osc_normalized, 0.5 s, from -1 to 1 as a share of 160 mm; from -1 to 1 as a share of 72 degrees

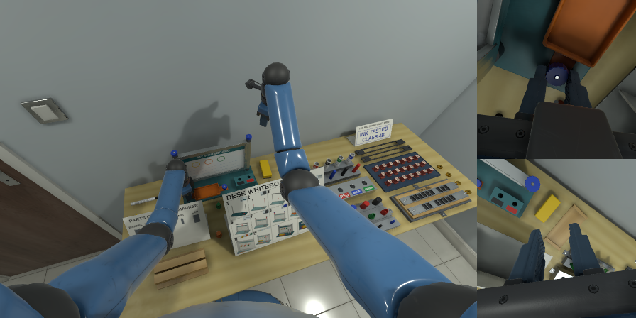R 718 -107 395, 29 0 -96, 84 -48 26, 33. L 578 246 39, 0 0 -100, -85 -53 0, 27. Base. Head 0 52. Camera 106 0 918, 62 0 -78, 0 -100 0

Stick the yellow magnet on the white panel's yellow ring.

[0.000, 0.000, 0.000, 0.000, 0.000, 0.000, 0.31, 0.008, 0.005, 0.000, 0.000, 0.000, -0.217, 0.63, 0.000, 0.000, 0.000, 0.000, 0.000]
